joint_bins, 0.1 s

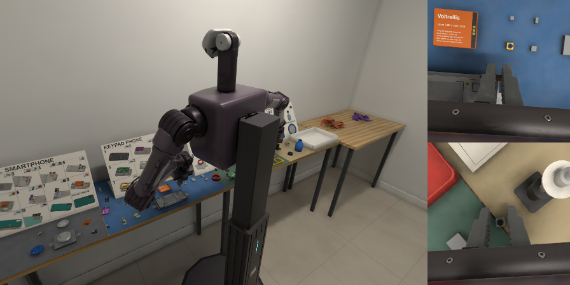R joints 5 81 -75 44 -2 17 -48, 227 -820 835, 29 -33 -90, -75 -66 0, 20. L joints 15 28 -65 109 -26 -74 -99, 356 -2 865, 37 -10 -92, -25 -97 0, 7. Torso joints 854. Base. Camera -496 679 1667, 59 -67 -45, -74 -67 2

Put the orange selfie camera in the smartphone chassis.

128 129 128 129 128 128 128 47 131 137 117 137 133 128 134 11 127 128 128 128
